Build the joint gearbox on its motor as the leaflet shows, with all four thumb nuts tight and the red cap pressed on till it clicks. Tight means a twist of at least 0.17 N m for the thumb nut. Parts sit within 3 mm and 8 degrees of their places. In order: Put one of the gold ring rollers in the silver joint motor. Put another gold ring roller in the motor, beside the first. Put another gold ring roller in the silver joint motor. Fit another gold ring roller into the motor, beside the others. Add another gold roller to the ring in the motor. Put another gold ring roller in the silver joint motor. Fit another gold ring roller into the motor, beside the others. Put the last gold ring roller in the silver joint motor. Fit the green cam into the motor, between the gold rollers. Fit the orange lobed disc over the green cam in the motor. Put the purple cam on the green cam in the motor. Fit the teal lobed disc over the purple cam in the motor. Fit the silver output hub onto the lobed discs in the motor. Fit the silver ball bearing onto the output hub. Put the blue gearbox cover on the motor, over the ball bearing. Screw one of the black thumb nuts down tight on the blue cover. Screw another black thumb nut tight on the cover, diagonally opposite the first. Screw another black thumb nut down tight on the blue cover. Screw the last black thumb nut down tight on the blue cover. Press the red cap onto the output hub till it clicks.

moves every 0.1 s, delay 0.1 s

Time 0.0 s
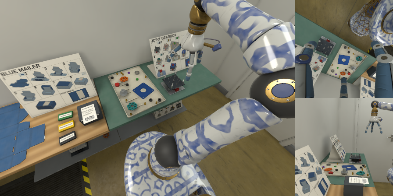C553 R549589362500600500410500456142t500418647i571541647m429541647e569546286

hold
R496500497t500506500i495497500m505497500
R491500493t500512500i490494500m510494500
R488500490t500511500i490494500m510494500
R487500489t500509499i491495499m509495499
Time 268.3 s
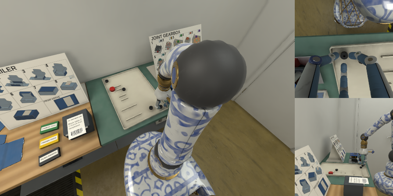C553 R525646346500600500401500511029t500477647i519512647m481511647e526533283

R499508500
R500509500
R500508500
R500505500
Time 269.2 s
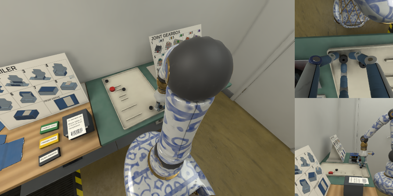C553 R525650346500600500401500511029t500477647i519512647m481511647e524533286

Rt500506500i496497500m505497500
hold
Rt500506500i496497500m505497500
Rt500502499i499500500m502499499
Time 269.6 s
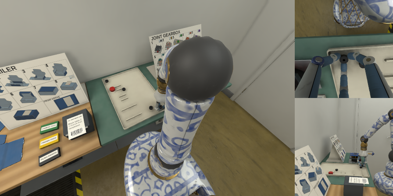C553 R525650346500600500401500511022t500482647i517509647m484510647e524533286

Rt500505498i495497498m506496497
Rt500508496i491495495m510494494
Rt500510495i488493493m512492493
hold
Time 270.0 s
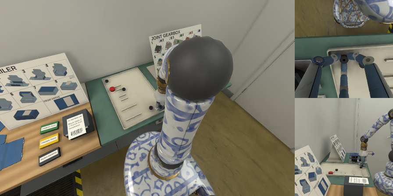C553 R525650346500600500401500511019t500483647i515509646m485509647e524533286

Rt500508496i491495495m510494495
R500499500t500506497i494496497m508496496
R500494500m509496496
R501486501i494495497
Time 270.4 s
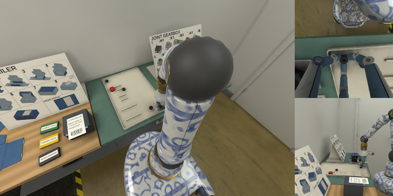C553 R525649346500600500401500511019t500483646i515509646m484509647e524533285

R504474503500496500500
R508463506500492500500
R517459511500487499500t500507497i492495496m509495495
R525460516500484499500t500508497i490495496m510493495
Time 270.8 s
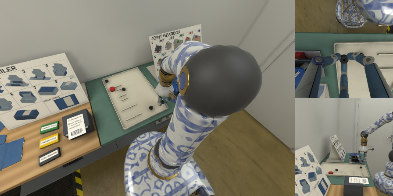C553 R529635349500600501400500499019t500483646i516508646m486509646e530533278

R527465518500483500500i489495495
R528470518499482500500m510493495
R530479519499481500500t500509496
R532486521500482499500
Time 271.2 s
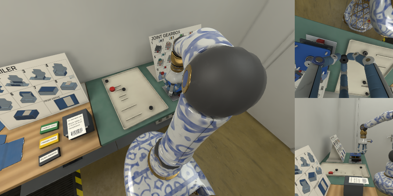C553 R542622357499600500404499472018t500483646i515509646m485509646e528533282

R534491523500482499500
R536495524500482500500e483506537
R539498526501482500500e484510542
R539500526501483499500
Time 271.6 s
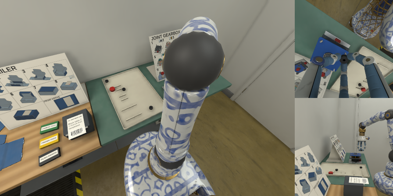C553 R557619367499600500415499447018t500483646i515509646m485509646e522536297

R535506522501485499500
R528512517501488499500
R518514511501492499500
R508512505
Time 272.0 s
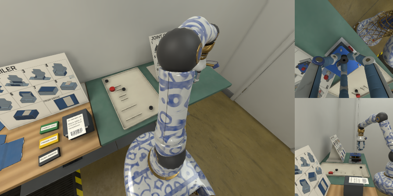C553 R569622374500600500425500434018t500483646i515509646m485509646e522540309

R502506501500499500500t500507497i491495496m509494496
R501501500t500506498i493496497m507495497
hold
Rm508495496
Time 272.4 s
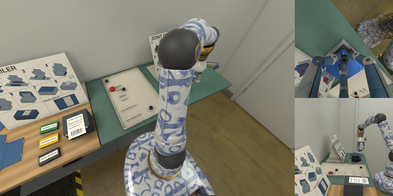C553 R570624375500600500427500432019t500483647i515509646m485509647e523541313

R499500500
hold
hold
hold
R501500500500505500500
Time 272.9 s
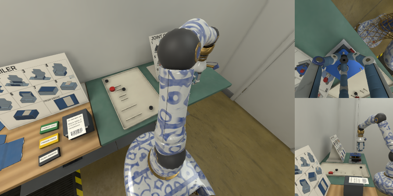C553 R570624375500600500427500432019t500483647i515509646m485509647e523541313

R501501501500509500500
R500502501500511500500
R500502501500511500500
R501502500500507500500
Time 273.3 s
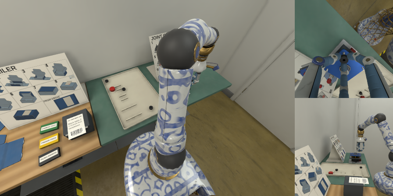C553 R570625375500600500418500442019t500483647i515509646m485509647e522542314

R501502500
R500503500
R500504500
R500506500
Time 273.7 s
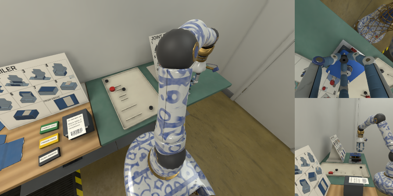C553 R570626376500600500416500446019t500483647i515509646m485509647e522542314

R500507499
R500505500
R500501500
hold
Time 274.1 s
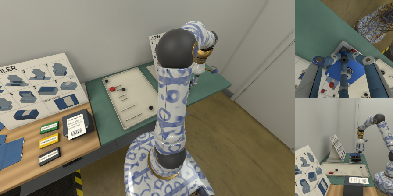C553 R570629376500600500416500446019t500483647i515509646m485509647e522542315

hold
R500500500
R500501500500501500500
R500501500500508500500
R500501500500518500500
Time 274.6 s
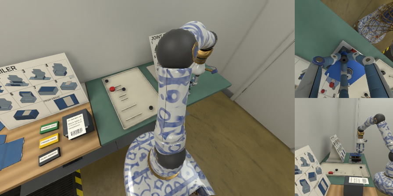C553 R570629375500600500415500447019t500483647i515509646m485509647e522542315

R499501499500534500500
R499501499500549500500t500507497i492495496
R499501500500556499500t500508496i491494495m509494495
R499500500500557500500t500509496i490494495m511494495e485507510
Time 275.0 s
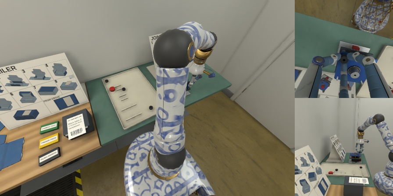C553 R570629375500600500400500503019t500483647i515508646m485509647e519544317

R500500499500557500500m511493495
R500500500500557500500t500509496
R500499500500557500500i489495495e484511513
R500500500500558500500
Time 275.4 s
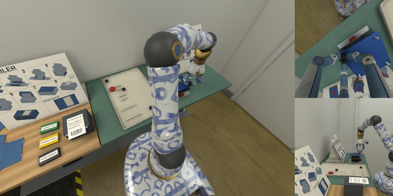C553 R570629375500600501438500578018t500483647i515508646m485509647e512548322

R499500500500558500500e483514515
R500500499500558500500
R500500500500556500500e485517515
R500500500500557500500
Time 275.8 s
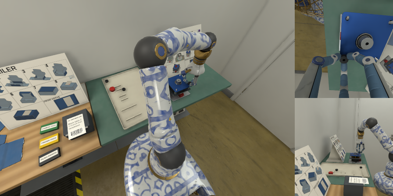C553 R570630375501600500509500600018t500483647i515508646m485509647e506552326

R500500500500557500500m510492494e486519516
R500500500500557500500
R500500500500557500500e489521515
R500500500501557500500
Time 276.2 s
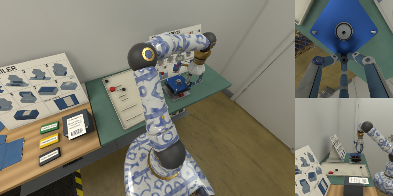C553 R570630375500600500588500548018t500483647i515508646m485509647e499563335

R500500500500558500500e491522514
R500500499500558500500
R500500500500558500500e494521513
R500500500501557500500
